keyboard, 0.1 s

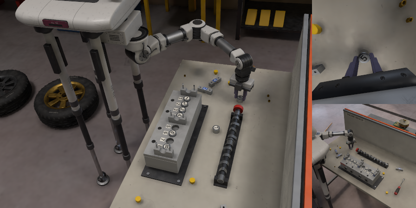R 314 1144 1238, -1 100 0, 83 1 -56, 33. Base. Camera 1997, -7 68 73, 99 11 0

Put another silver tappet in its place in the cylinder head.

> a6 r12 s4 x11
